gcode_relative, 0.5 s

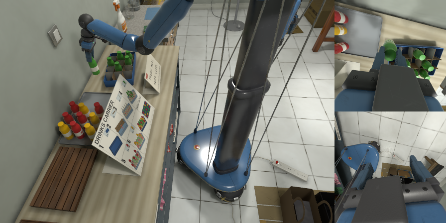R 321 -495 975, 0 0 -100, 0 -100 0, 94. L 398 708 1044, 9 24 -97, 94 -34 0, 29. Base. Camera -736 491 1761, 64 -11 -76, -25 -96 -7

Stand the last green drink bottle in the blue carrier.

T2 G91 G1 X74.5 Y-63.9 Z6.0 A0.0 B0.0 C0.0 S23.4
